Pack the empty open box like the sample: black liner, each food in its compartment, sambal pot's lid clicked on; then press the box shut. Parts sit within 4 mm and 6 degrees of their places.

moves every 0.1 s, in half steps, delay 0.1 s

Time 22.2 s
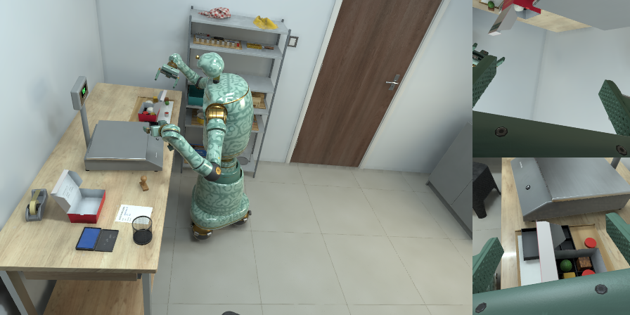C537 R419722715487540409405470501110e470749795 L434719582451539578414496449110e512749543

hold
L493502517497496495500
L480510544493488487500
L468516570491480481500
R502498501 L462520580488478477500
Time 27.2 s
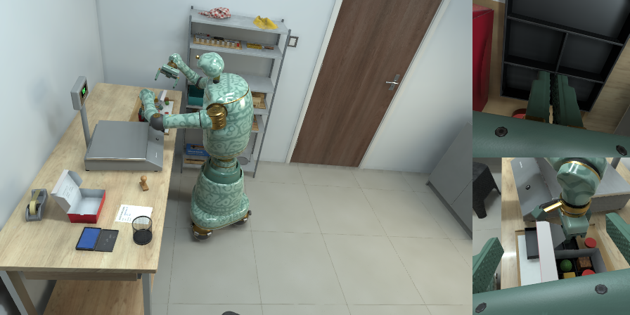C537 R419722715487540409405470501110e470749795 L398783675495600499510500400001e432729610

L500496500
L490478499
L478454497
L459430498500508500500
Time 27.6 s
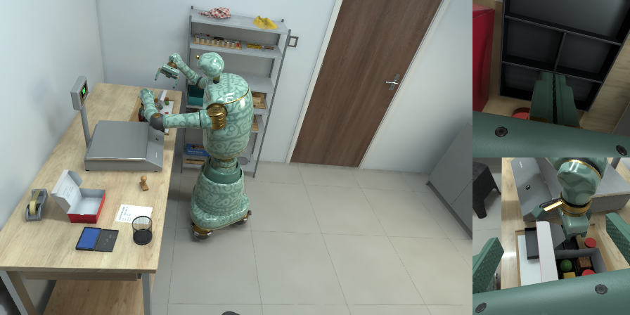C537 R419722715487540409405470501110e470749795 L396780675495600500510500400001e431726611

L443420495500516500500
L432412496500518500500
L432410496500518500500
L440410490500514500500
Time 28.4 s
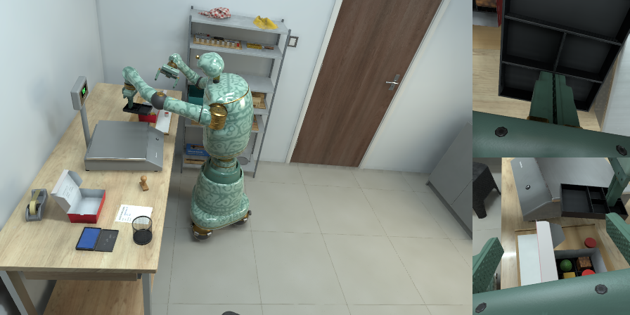C537 R419722715487540409405470501110e470749795 L375746669495600501490501401001e431701618

L525458405500528500500
L535468396500534500500
L544476394500538500500
L551490397499538497500
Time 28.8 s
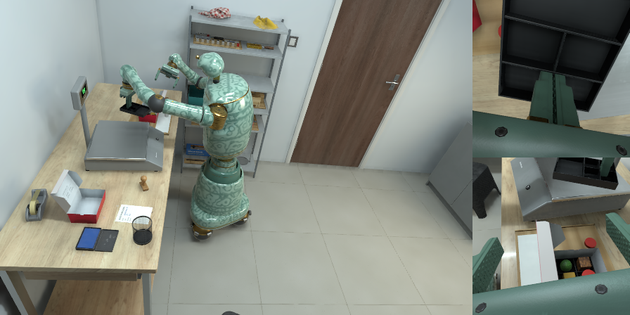C537 R419722715487540409405470501110e470749794 L380738649494600502469500405001e434697594

L559500399499538497500e537508388
L564512403499538497500
L567522406501538498500
L569530408501538498500
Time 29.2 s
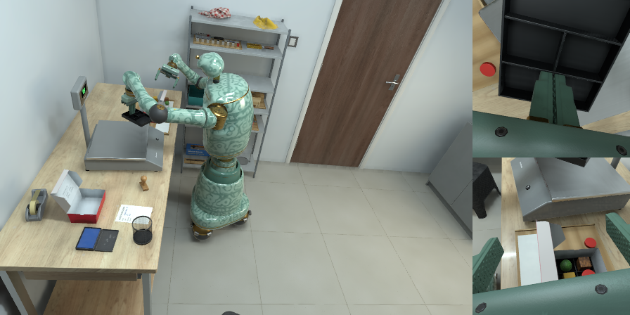C537 R419722715487540409405470501110e471749794 L392739629495600503444500417001e443699571

L569532408501538498500
L565532407499540497500
L559530405499538497500
L550526413501534498500
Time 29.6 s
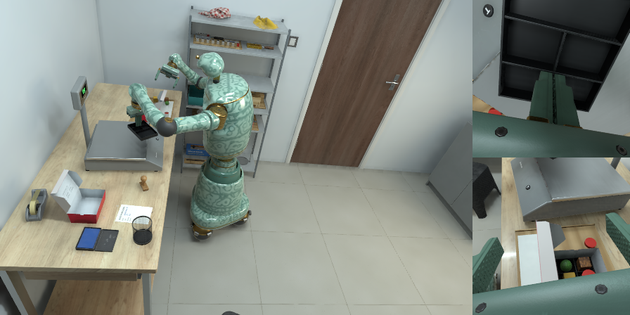C537 R419722715487540409405470501110e471749794 L406745610496600504423500436001e458703553

L540520425501528498500
L524512455498518499500
L509504484
hold
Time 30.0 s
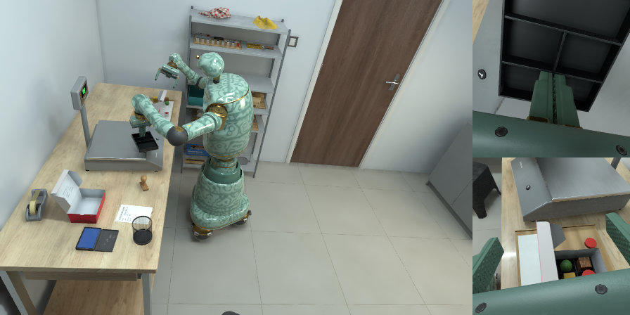C537 R419722715487540409405470501110e470749795 L413749597497600505413500450001e467704546

hold
hold
B501505499
B503513497
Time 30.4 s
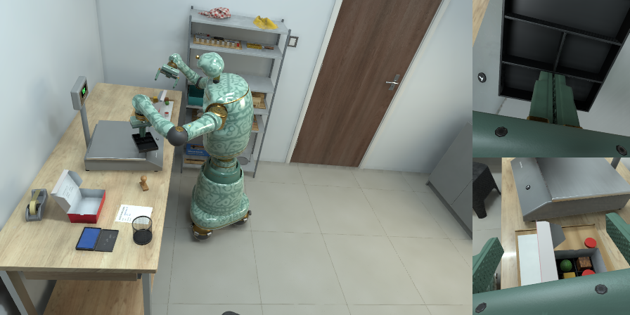C537 R419722715487540409405470501110e470749794 L413749597497600504414500450001e467704546

B505524495
B507534493
B510543490
B512551488
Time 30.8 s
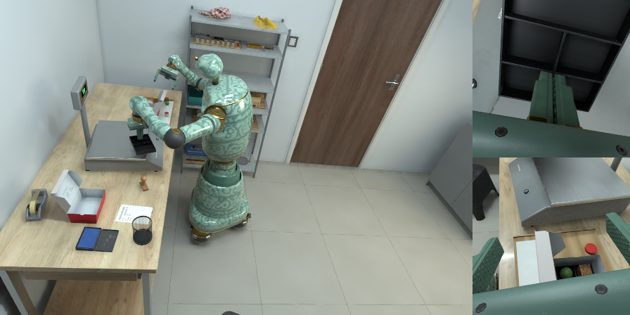C537 R418722705485540409405470502110e471749782 L410749588497600504413500451001e462704534

B513558487
B514563486
B515566486
B515568485
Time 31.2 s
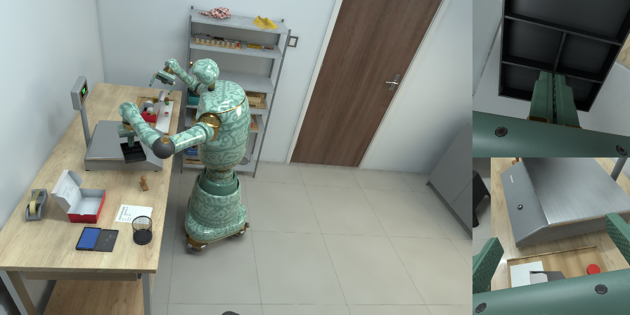C537 R415722685482540410405470506110e471749758 L402749567498600504411500455001e452704511

B515568485
B515566485
B515563486
B513558487
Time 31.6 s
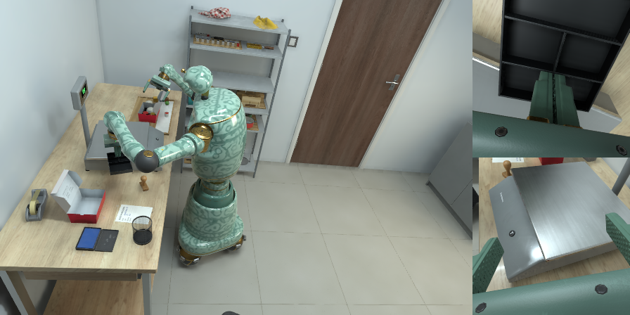C537 R410722661478540411405470510110e469749733 L393749544498600505409500459001e440704486

B511552489
B510544490
B508535492
B506525495
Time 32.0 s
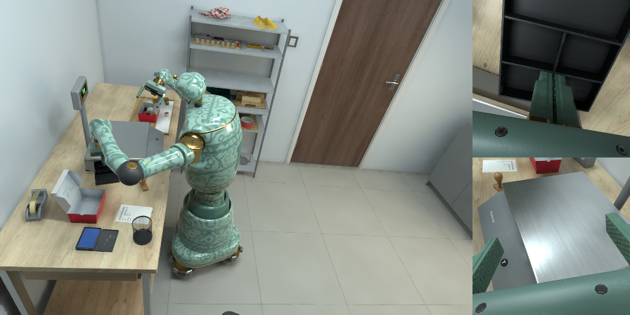C537 R407722644475540412406470513110e468749715 L385749528498600505408500462001e431704470

L501498503 B503515497
hold
L501498503500500500500
hold
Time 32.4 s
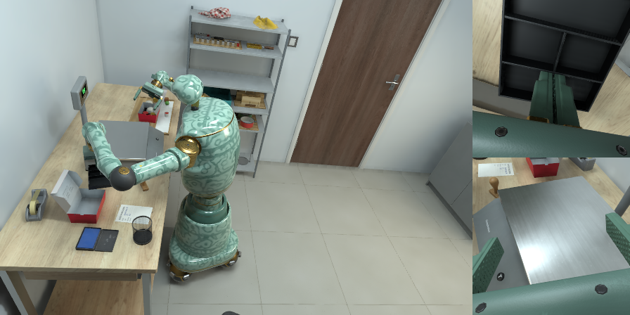C537 R405722639474540412406470514110e468749712 L383749524498600505407500462001e430704466

hold
hold
L503498499
hold
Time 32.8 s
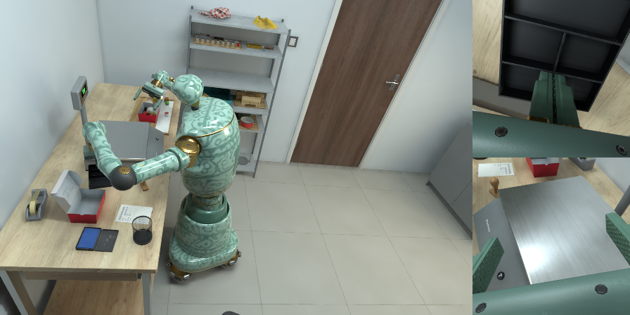C537 R405722640474540412406470514110e468749712 L383749524498600505407500462001e430704466

hold
hold
L503514478500510500500
L506530456500520500500
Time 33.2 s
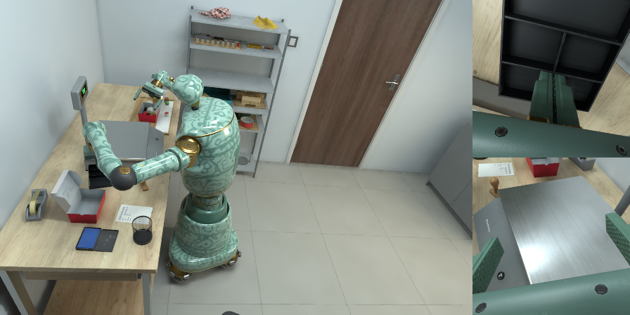C537 R405722640474540412406470514110e468749712 L383750522498600505406500465001e431705465

L507542437500528500500
L508544433502530501500
L506540439502528501500
L505532449500524500500
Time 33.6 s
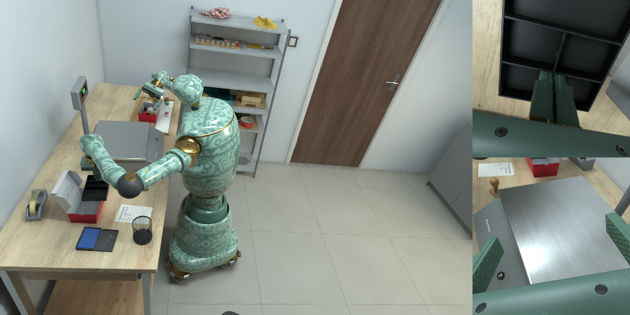C537 R405722640474540412406470514110e468749712 L384759509499600506401500484001e440709459

L503520470
hold
hold
hold
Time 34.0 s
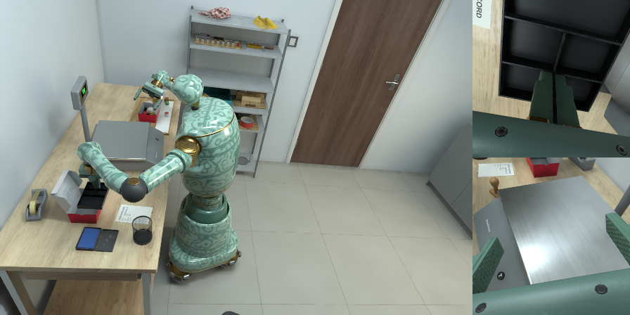C537 R405722640474540412406470514110e468749712 L385762505500600506400500490001e442709458

L502498501500502500500
L497500501
L482508498
L466516496498498499500
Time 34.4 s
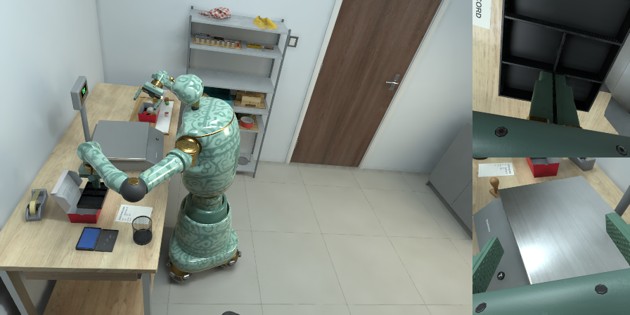C537 R406722640474540412406470514110e468749712 L383762505500600506400500491001e441709458

L460518494
L463518497497500501500
L478516497
L492520498
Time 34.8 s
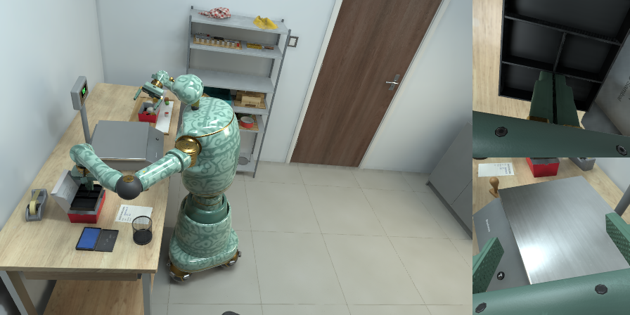C537 R405722640474540412406470514110e468749712 L376766505500600504400500490001e436710461

L500536500
L502554501
L502564501
L502564501
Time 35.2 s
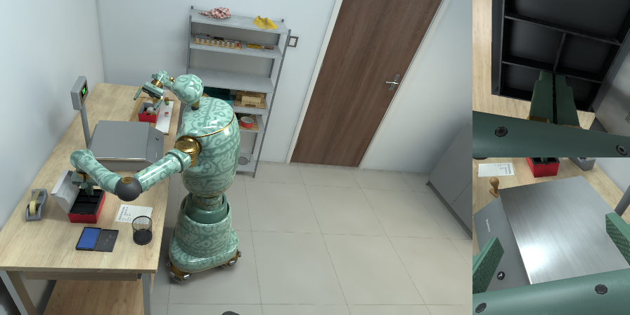C537 R405722640474540412406470514110e468749712 L376776504500600504400500490001e435714462

L502550501
L501534498
L501516498
hold
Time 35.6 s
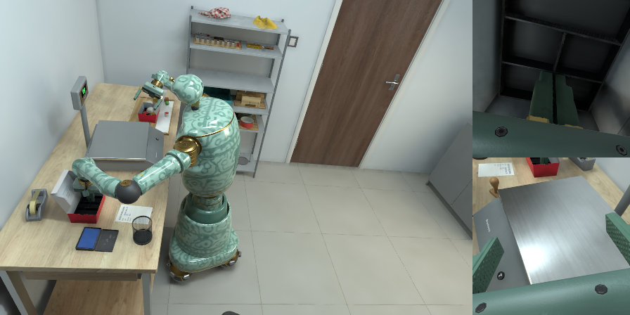C537 R406722640474540412406470514110e468749712 L376784504499600504400500490001e435717462

hold
R506502533508502496500 L502502501500500500511
R513504571517504493500 L502500501
R518506598524504491500 L502494501
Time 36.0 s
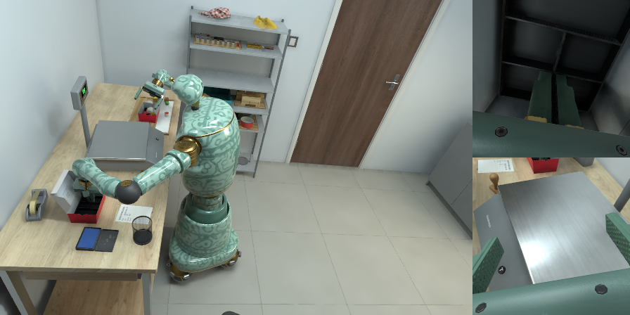C537 R407723647474545415405471514110e472745715 L376785504499600504400500490012e435718462

R517506608527506487500 L500480500
R516506616531506487500e550420534 L500456500
R515508618534506485484 L500438500
R517506619534506485500 L500432500
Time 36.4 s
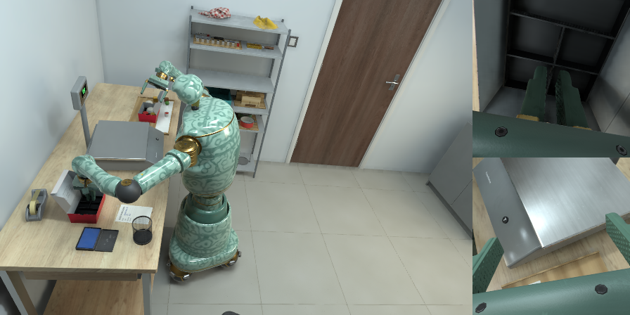C537 R410724670476564427403477512098e482729722 L376777504499600504400499490012e436715461

R517504619532506485480 L503436499502500501500
R517502619531506487500 L504438499504500508500
R520502617533506487484 L508438500507500517505
R522504618534508485500 L519432500511498526500
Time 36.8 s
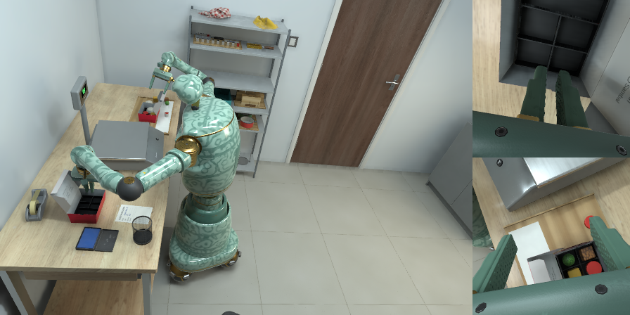C537 R413725695480580444402484512062e489715725 L376764505493600507401494490017e439711459

R521508620534508485484 L528422498514498529511
R521516620534506485500 L538416499513500531500
R519522619536506484494 L542414499513500531500
R517532619536508484500 L547416496515498532500
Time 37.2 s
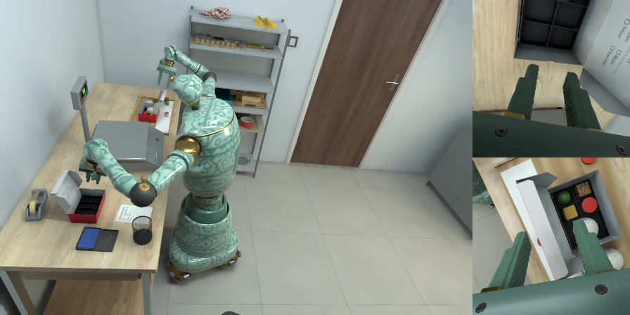C537 R417728719486592464401491514040e490706724 L384746504470594516405472488028e455709452

R516540616536508484500 L549420497515498532500
R512552610534506485500 L547430498512500529500
R504562602531506487500 L539444497511500524503
R498574587526506489500 L521468498
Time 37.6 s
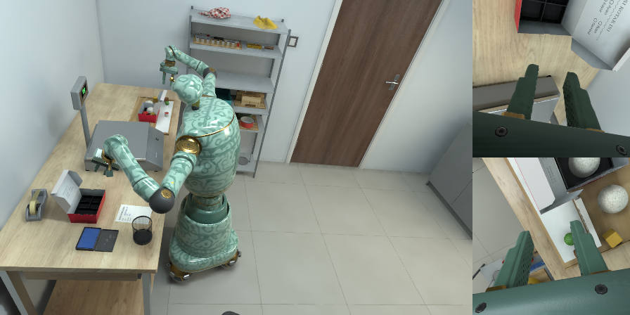C537 R420739742495599487402497518040e488700724 L393732503451584523413454484031e473710448

R491582575521504492500 L508488500503500503500
R485594562516502495500
R482600551511502497500 L500500500500500500500
R482592536507502498500
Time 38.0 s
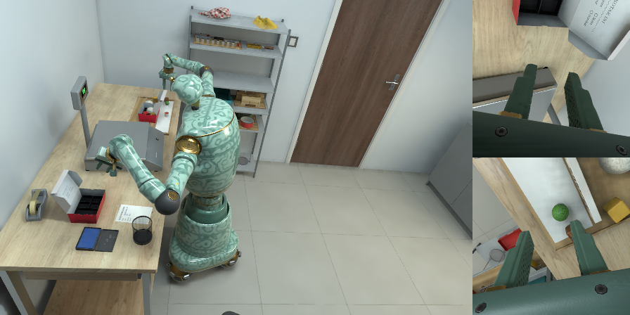C537 R417757755500600498402500520040e482699723 L394730504450583524414452483031e475710448

R484576524
R489546513
R496518505 L500500500
hold
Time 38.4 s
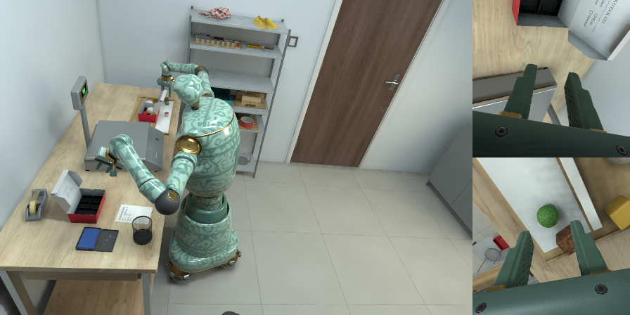C537 R415768759500600500402501520040e476700722 L394730504449583524414452483031e475710448

hold
hold
R506528500
R511558499502500501500
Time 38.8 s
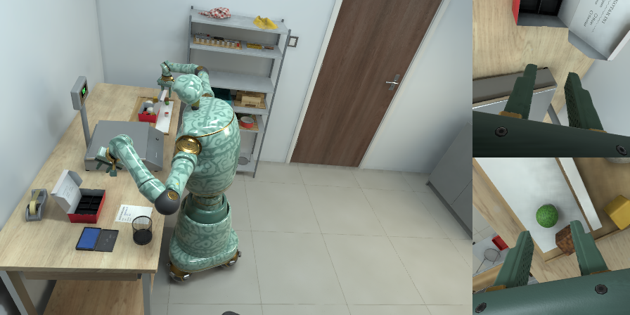C537 R415770758500600500402500520040e476700723 L394730503449583524414452483031e475710448

R508570500
R503558499
R501532498
R501510498
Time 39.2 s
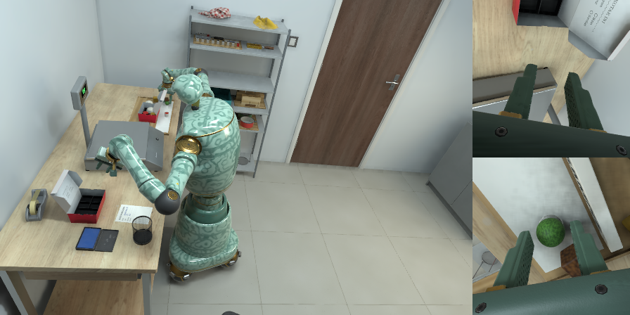C537 R416781758500600501402500520040e475704723 L394730504450583524414452483031e475710448

R502500501
hold
hold
hold
R500498500500500500497
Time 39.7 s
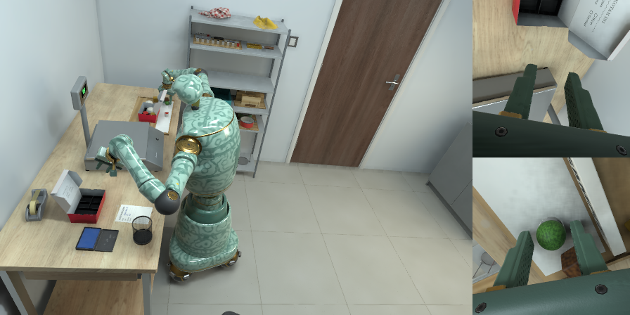C537 R416782759500600501402500520040e475704723 L394730504450583524414452483031e475710448

hold
R500500500500500500497
hold
R501498498500500500497
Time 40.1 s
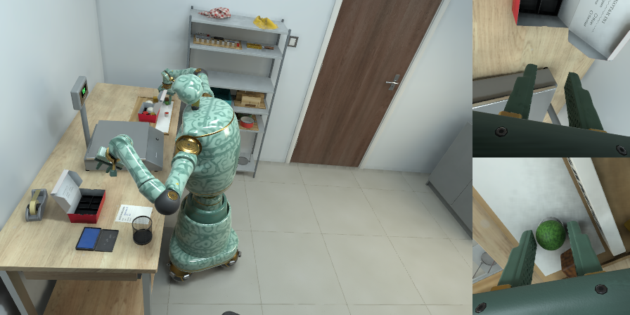C537 R416782759500600501402500521034e475704723 L394730504450583524414452483031e475710448

hold
R502500501500500500497
R502500501
hold
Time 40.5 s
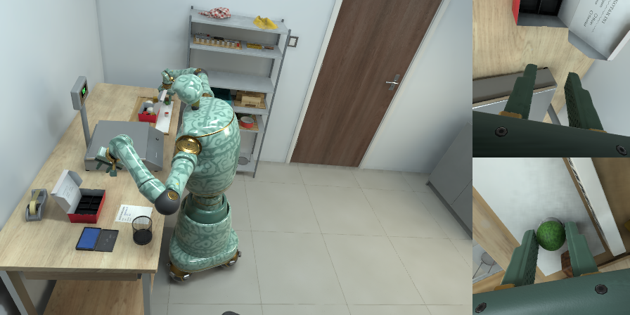C537 R416782758500600501402500520029e475704723 L394730504450583524414452483031e475710448

hold
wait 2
R500474500e510502501
R498450499
R488446492
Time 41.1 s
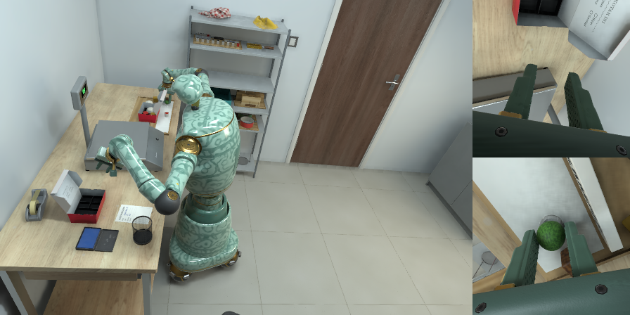C537 R416777758500600501402500521029e477704723 L394730504450583524414452483031e474711448

R474454481
R453456464
R435454448500498500500
R428456436
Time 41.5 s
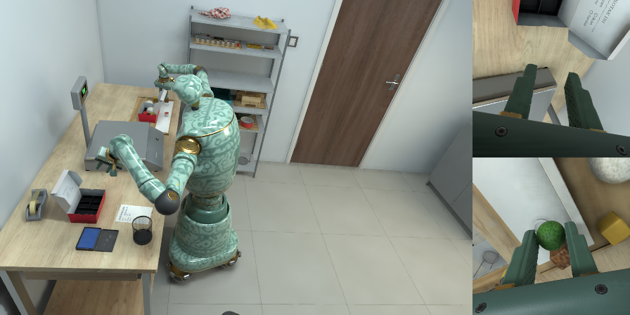C537 R407767752500600501402500520029e471698721 L394730504449583524414452483031e474710448

R430458428499498502500
R438462424499496502500
R448464419
R462468408499494502500e483480488
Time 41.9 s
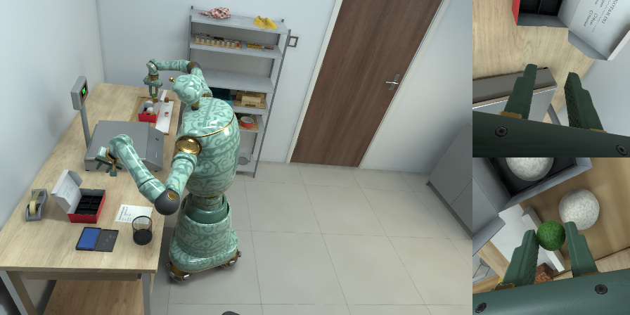C537 R394759736499600501402499518029e462691716 L394730504450583524414452483031e474710448

R472470401499494502500e492482491
R486474397499494502500e496480492
R496478394499494502500e500480494
R502480392497494501500e500482494
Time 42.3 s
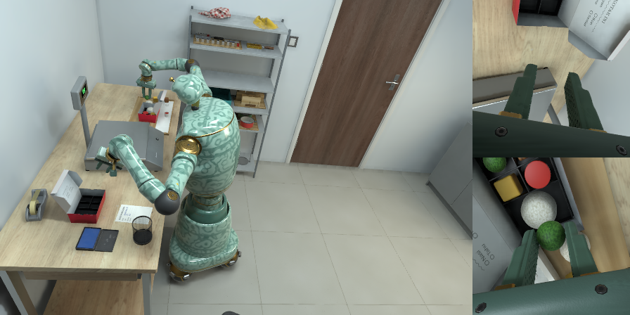C537 R389754715498600501401498514029e462687715 L394730504450583524414452483031e475710448

R507480391e497480491
R509482392e493478487
R509482392500498500500e484480484
R509482390
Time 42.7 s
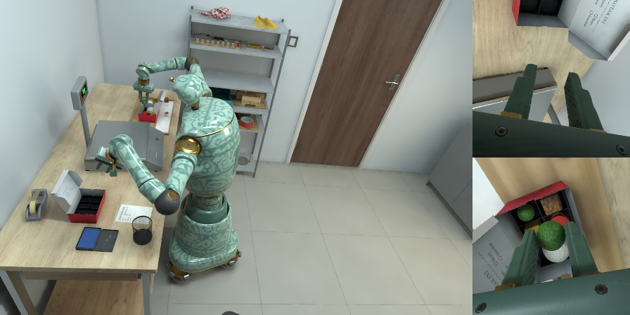C537 R390750692498600501401497512029e460682712 L394730504450583524414452483031e475710448

R509482390498496499500
R509484392497494501500
R508484394497494501500
R508486406497494501500e469484471
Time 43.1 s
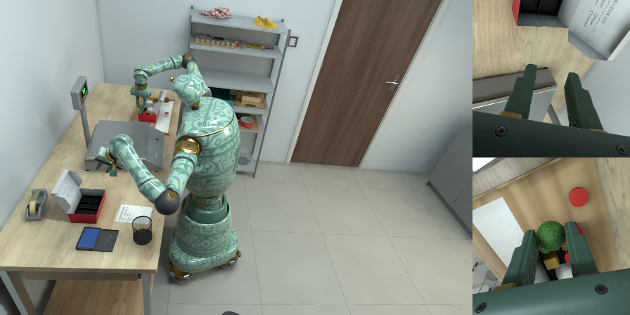C537 R392746669497600501400497508029e453676706 L394730504450583524414452483031e475710448

R506488422499494502500e472490475
R504494455e484494484
hold
hold
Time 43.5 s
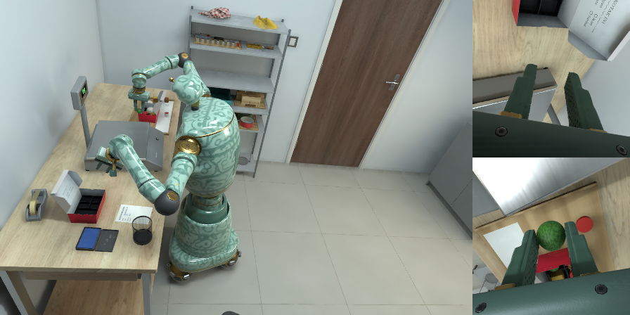C537 R393745658496600501400496506029e450675702 L394730503449583524414452483031e474710448

hold
hold
hold
B500502500
B498509500
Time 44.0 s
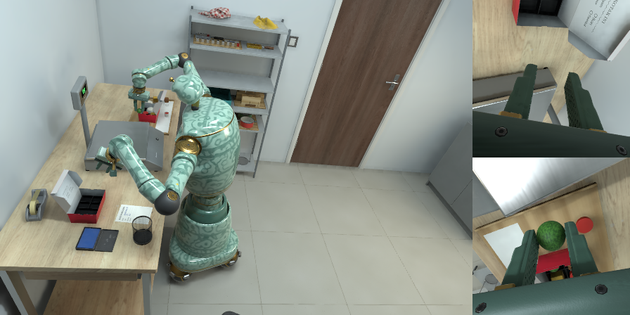C537 R393745659496600501400496506029e450675702 L394730503450583524414452483031e474710448

B496519500
B495530500
B494538500
R501498496 B492544500
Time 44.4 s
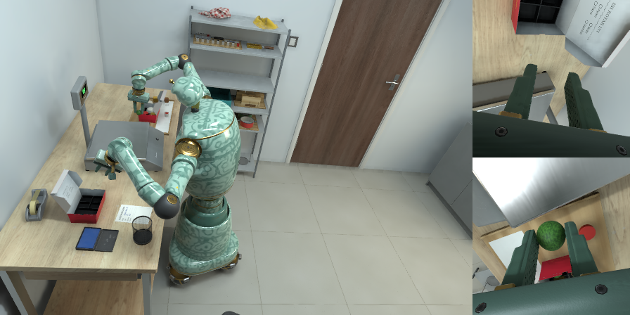C537 R394745650496600500400496506029e451675691 L395730494449583524414452483031e476710436

B491549500
B491551500
B491551500
B492549500
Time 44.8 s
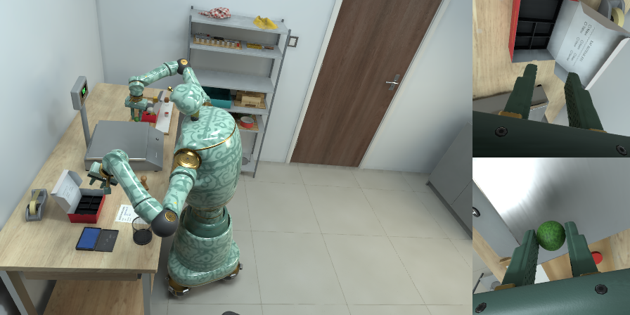C537 R396745628496600501400496506029e453675670 L397730473449583524414452483031e478710415

B492545500
B493539500
B495530500
B497521500
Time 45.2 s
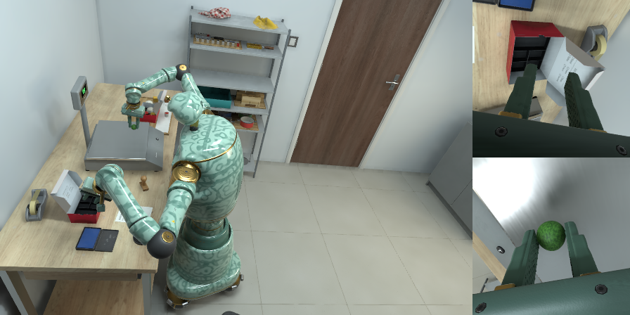C537 R397745610496600501400496506029e454675653 L399730455449583525414452483031e479710398

B498510500
hold
hold
hold
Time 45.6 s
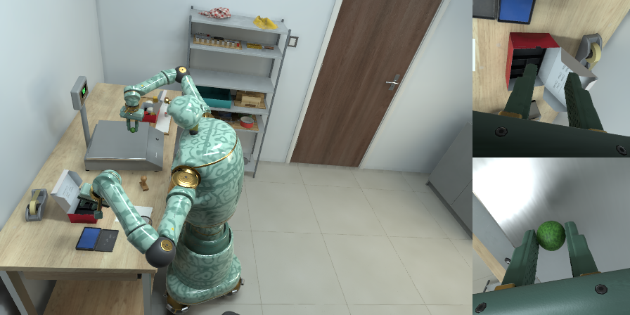C537 R398745606496600501400496506029e455675650 L399730451449583524414452483031e480710396

hold
hold
hold
hold
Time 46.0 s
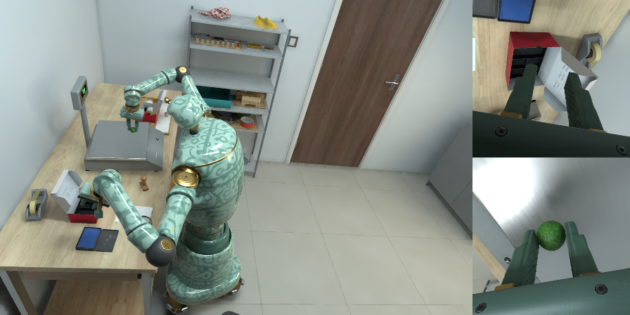C537 R398745606496600501400496506029e455675650 L399730452449583524414452483031e479710396

B499500503
B498500509
B496500518
B493500527
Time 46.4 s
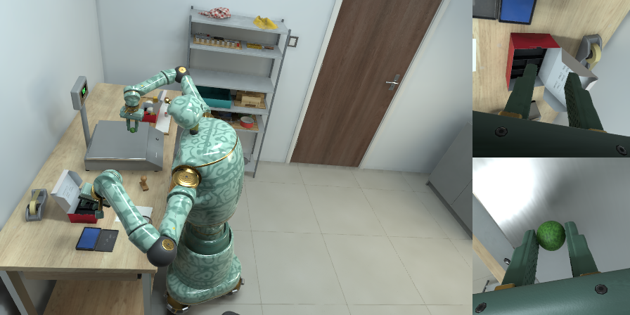C537 R397745605496600501400496504029e452675649 L401730450449583523414452482031e484710395

B491500535
B489500543
B488500551
B486500558
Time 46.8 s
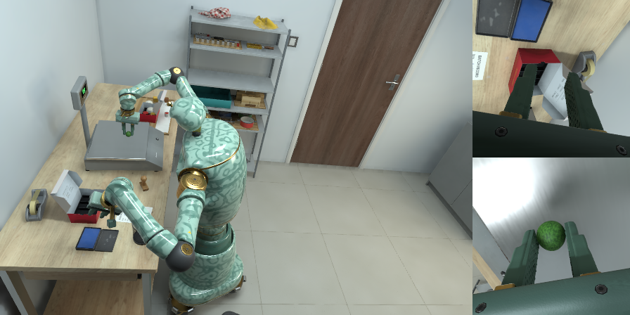C537 R394745591496600500400496493029e443675640 L414730437447583518416452473031e505710392

B485500563
B483499569
B482499574
B480499579
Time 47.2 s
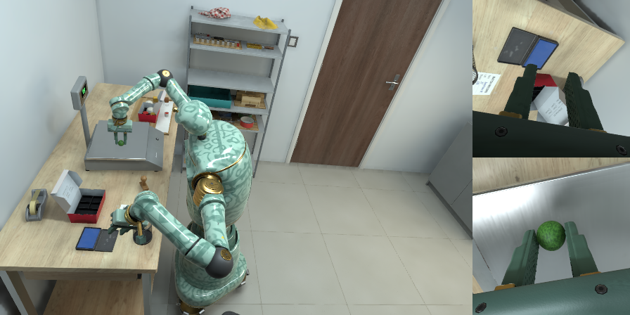C537 R391745566496600499403496474029e430675623 L441730420444583507423452457031e540710392

B480499581
B479499584
B479499585
B479499586
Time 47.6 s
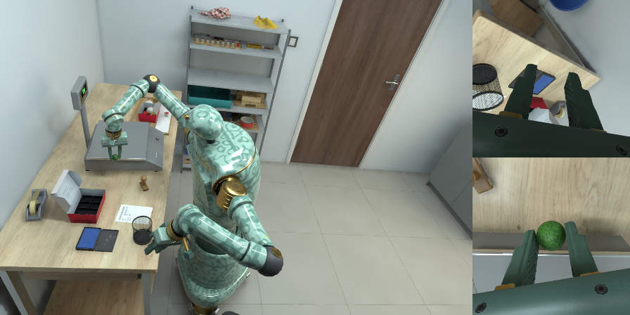C537 R395745536497600499412496452029e419675600 L478730405444583494436452440031e582710403

B479499585
B480499584
B480499581
B481500579
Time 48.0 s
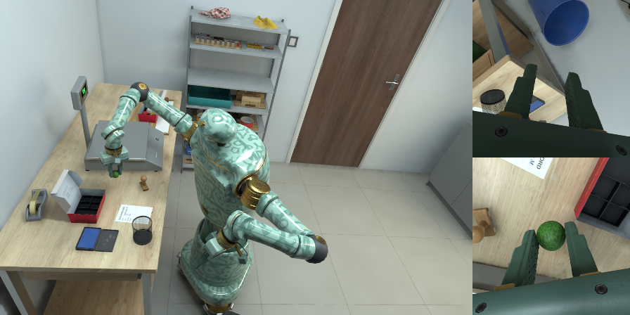C537 R407745506497600498427496432029e414675575 L520730400447583480452452426031e620710423

B482500574
B483500569
B484499564
B486499558
